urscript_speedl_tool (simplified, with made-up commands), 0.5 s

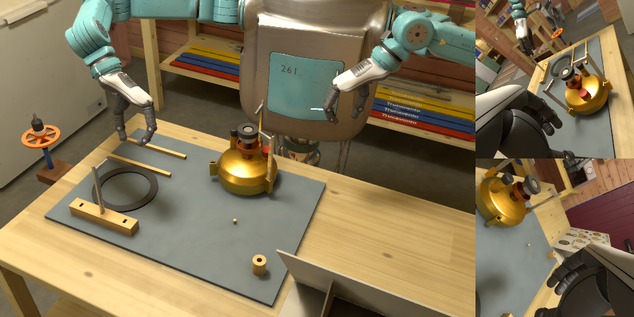R -215 585 780, -10 92 -37, 95 -2 -32, 32, tips 15 23 124, 21 70 125, 4 70 125. L 246 565 845, 0 100 0, 98 0 22, 34, tips 15 -22 124, 21 -71 125, 4 -72 125. Base. Camera 792, 1 64 77, 100 -1 0

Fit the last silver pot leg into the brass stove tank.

right: speedl(in_tool([-0.108, -0.094, 0.071, 0.10, -0.15, 0.13]), a=5)
right: rq_move(173)
right: set_thumb([0.000, 0.000, 0.000])
right: set_index([0.000, 0.000, 0.000])
right: set_middle([0.000, 0.000, 0.000])
left: speedl(in_tool([0.000, 0.000, 0.000, 0.00, 0.00, 0.00]), a=5)
left: rq_move(164)
left: set_thumb([0.000, 0.000, 0.000])
left: set_index([0.000, 0.000, 0.000])
left: set_middle([0.000, 0.000, 0.000])
set_base([0.000, 0.000, 0.000])
